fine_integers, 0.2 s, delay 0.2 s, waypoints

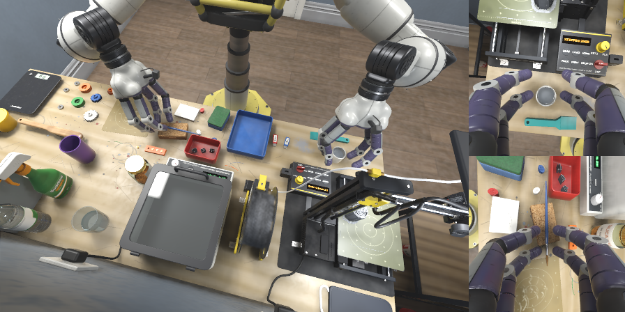R 662 -184 49, 24 38 -89, 97 -2 26, 28, tips 29 -27 235, 29 27 234, -29 27 235, -29 -26 235. L 657 508 50, 42 3 -91, 7 -100 0, 69, tips 29 47 235, 29 -48 234, -29 -48 234, -29 48 234. Camera 1084 181 749, -44 -7 -90, -21 98 3
66227,-18358,4886,-20675,-21383,-6886,2769,2947,-2656,23462,2948,2673,23450,-2948,2667,23453,-2948,-2617,23455,65707,50846,5016,-30511,-1141,-6749,6944,2948,4743,23486,2948,-4762,23428,-2948,-4762,23428,-2948,4766,23427

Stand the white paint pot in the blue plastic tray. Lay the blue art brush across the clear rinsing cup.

66254,-18425,4929,-20680,-21385,-6891,1786,2947,-2156,23462,2948,2173,23450,-2948,2167,23453,-2948,-2117,23455,65715,50847,5052,-30589,-1146,-6772,4628,2948,3443,23386,2948,-3662,23428,-2948,-3662,23428,-2948,3666,23427
